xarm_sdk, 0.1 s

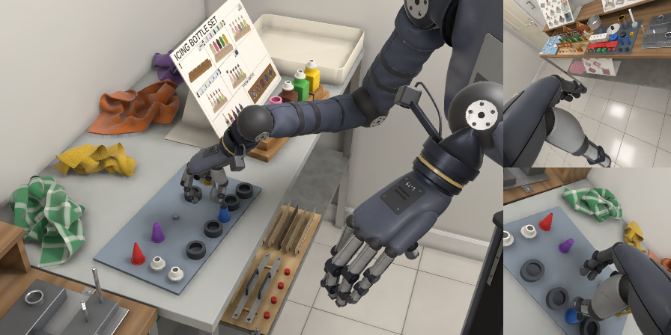R 492 -368 105, -1 0 -100, 82 -57 0, 34, tips 15 23 125, 23 71 126, 7 71 125, -10 40 66, -21 39 60. L 498 201 437, 0 0 -100, -100 0 0, 96, tips 15 12 123, 21 -106 124, 4 -106 125, -13 -107 122, -28 -104 102. Camera 856 610 997, -34 -71 -62, -90 44 0
right.set_servo_cartesian([492.0, -368.3, 105.2, -179.8, 0.5, 55.0])
right.set_gripper_position(299)
right.move_thumb(14.8, 22.6, 124.7)
right.move_index(23.3, 71.2, 125.9)
right.move_middle(6.6, 71.5, 125.4)
right.move_ring(-9.6, 40.3, 66.4)
right.move_little(-21.0, 39.2, 59.7)
left.set_servo_cartesian([497.9, 201.3, 436.9, -180.0, 0.0, -90.0])
left.set_gripper_position(850)
left.move_thumb(15.1, 12.0, 123.1)
left.move_index(21.1, -105.7, 124.2)
left.move_middle(4.0, -106.2, 125.3)
left.move_ring(-12.5, -106.9, 121.5)
left.move_little(-28.1, -104.4, 102.2)

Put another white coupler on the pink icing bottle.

right.set_servo_cartesian([530.0, -333.3, 96.1, -180.2, 0.2, 57.5])
right.set_gripper_position(301)
right.move_thumb(14.8, 22.1, 125.0)
right.move_index(23.3, 71.4, 125.9)
right.move_middle(6.5, 71.2, 125.7)
right.move_ring(-9.6, 40.4, 66.5)
right.move_little(-20.8, 39.1, 59.7)
left.set_servo_cartesian([498.2, 201.4, 436.7, -180.0, 0.0, -89.9])
